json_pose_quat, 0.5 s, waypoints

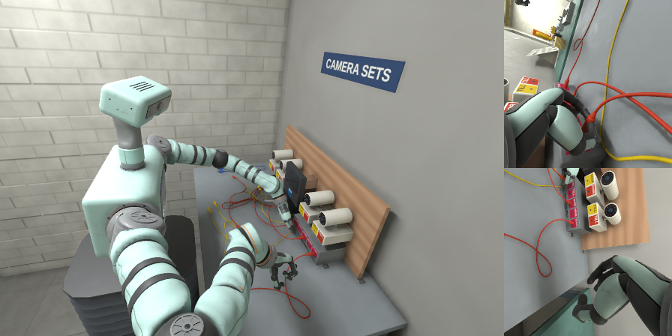R 411 -305 192, 20 -44 -88, 91 42 0, 11, tips 14 22 91, 15 56 92, 6 36 62. L 592 64 33, 39 0 -92, 0 100 0, 2, tips 14 -28 90, 16 -47 92, 6 -38 53. Base. Camera 182 -668 779, 25 84 -48, 96 -26 5
{"right": {"position": [0.411, -0.305, 0.192], "rotation": [0.208, 0.523, 0.815, -0.136], "gripper": 0.011, "thumb": [0.014, 0.022, 0.091], "index": [0.015, 0.056, 0.092], "middle": [0.006, 0.036, 0.062]}, "left": {"position": [0.592, 0.064, 0.033], "rotation": [0.200, 0.002, 0.980, 0.001], "gripper": 0.002, "thumb": [0.014, -0.028, 0.090], "index": [0.016, -0.047, 0.092], "middle": [0.006, -0.038, 0.053]}, "base": [0.000, 0.000, 0.000]}

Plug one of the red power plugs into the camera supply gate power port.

{"right": {"position": [0.410, -0.304, 0.192], "gripper": 0.012, "thumb": [0.014, 0.022, 0.090], "middle": [0.006, 0.037, 0.062]}, "left": {"position": [0.601, 0.063, 0.033], "rotation": [0.177, -0.022, 0.984, 0.005], "gripper": 0.000, "thumb": [0.016, -0.036, 0.087], "index": [0.017, -0.039, 0.087]}}
